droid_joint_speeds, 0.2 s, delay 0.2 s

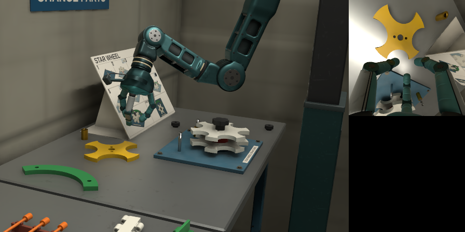R joints -31 13 108 24 -99 118, 419 215 113, 19 -15 -97, 13 -98 17, 40, tips 0 -28 153, 24 14 153, -25 14 153. Torso joints 786. Base. Camera -166 1423 485, 34 -90 -26, -93 -36 5

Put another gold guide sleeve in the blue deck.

[0.26, 0.55, -0.92, -0.10, 0.36, 0.01, 0.73, 0.000, 0.000, 0.000, 0.000, 0.000, 0.000, 0.000, 0.000, 0.000, 0.000, 0.000, 0.000, 0.00]
